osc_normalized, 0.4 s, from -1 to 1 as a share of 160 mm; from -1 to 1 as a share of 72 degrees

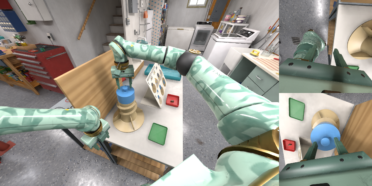R 547 -155 1129, 1 0 -100, 30 95 0, 55. L 379 43 959, 0 -1 -100, 55 -83 1, 55. Base. Head -26 41. Camera 120 -38 1454, 68 -34 -65, -44 -90 0

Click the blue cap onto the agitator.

[-0.067, -0.108, 0.274, 0.000, 0.000, 0.000, -0.01, 0.000, 0.000, 0.000, 0.000, 0.000, 0.000, 0.00, 0.000, 0.000, 0.000, 0.000, 0.000]
